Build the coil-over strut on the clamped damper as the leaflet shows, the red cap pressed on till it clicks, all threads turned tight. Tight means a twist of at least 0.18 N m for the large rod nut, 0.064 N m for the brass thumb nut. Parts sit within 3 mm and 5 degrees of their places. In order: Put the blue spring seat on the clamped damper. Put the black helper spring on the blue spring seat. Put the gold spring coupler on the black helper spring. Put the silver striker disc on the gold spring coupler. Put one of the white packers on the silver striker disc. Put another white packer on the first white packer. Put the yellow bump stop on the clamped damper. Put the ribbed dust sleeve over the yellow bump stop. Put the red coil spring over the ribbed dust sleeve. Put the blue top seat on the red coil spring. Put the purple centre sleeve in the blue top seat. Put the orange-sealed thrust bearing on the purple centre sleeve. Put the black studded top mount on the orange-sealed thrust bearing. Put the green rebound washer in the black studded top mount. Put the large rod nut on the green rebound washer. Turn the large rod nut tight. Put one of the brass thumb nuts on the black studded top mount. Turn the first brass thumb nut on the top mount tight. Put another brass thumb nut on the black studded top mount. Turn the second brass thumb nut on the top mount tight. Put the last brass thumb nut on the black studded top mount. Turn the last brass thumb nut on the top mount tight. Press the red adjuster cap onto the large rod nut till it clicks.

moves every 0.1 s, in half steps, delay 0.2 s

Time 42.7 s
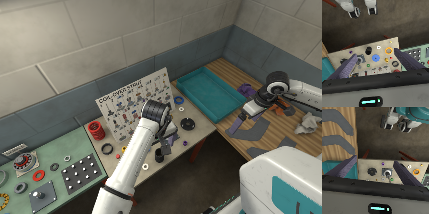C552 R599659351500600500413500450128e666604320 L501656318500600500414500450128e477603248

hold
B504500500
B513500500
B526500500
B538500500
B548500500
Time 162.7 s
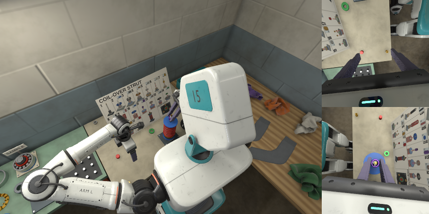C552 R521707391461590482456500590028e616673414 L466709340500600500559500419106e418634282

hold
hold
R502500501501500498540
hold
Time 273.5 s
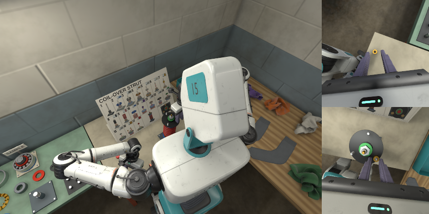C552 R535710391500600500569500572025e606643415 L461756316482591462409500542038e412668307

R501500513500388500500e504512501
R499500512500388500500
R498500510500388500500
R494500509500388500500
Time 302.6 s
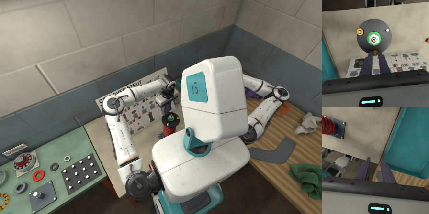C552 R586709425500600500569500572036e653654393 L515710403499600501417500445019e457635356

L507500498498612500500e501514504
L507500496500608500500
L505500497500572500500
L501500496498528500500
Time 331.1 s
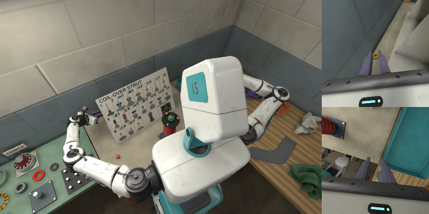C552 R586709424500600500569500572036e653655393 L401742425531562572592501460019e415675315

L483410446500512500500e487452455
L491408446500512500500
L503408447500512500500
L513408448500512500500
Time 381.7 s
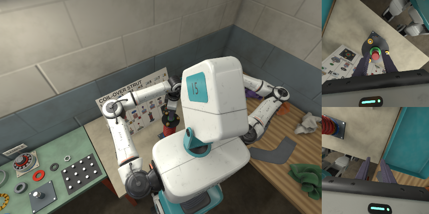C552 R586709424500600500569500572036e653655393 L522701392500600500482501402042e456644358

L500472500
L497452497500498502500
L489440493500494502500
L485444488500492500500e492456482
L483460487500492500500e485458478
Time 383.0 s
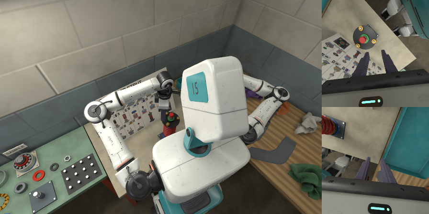C552 R586709424500600500569500572036e653655393 L508687380500600501497501400042e442634346

L430540435498486500500
L430540435498486500500e439526423
L432538435498486501500e443526417
L432538435500486502500e449530410
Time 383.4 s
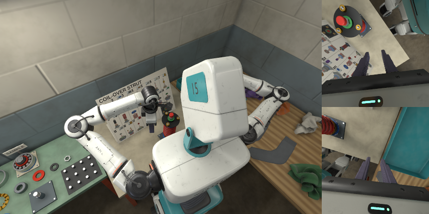C552 R586709424500600500569500572036e653655393 L492695366500600501509501400042e426640332

L432538435500486502500e455528402
L434538436498488500500
L443532442498490500500
L457524458498492501500
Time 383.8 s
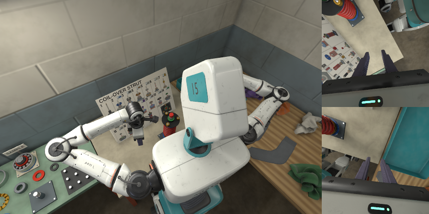C552 R586709424500600500569500572036e653655393 L477704351500600501520501402042e414646312

L475514475
L490506489500498502500
hold
hold
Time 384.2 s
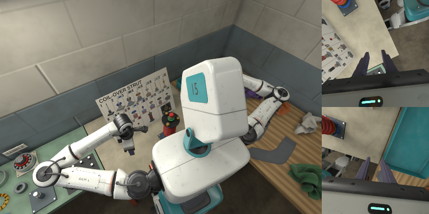C552 R586709424500600500569500572036e653655393 L468709342500600500525500403042e410652295

hold
hold
hold
hold
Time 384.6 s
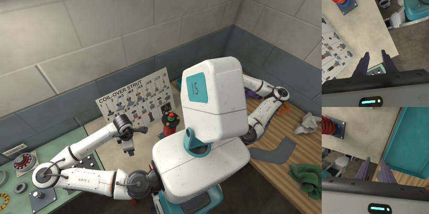C552 R586709424500600500569500572036e653655393 L468709341500600500526500403042e410652294

hold
hold
hold
hold
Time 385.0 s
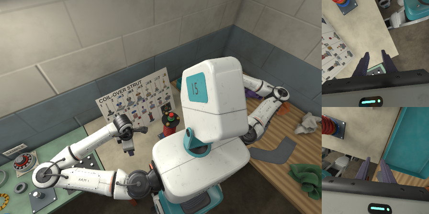C552 R586709424500600500569500572036e653655393 L468709341500600500526500403042e410652294

done
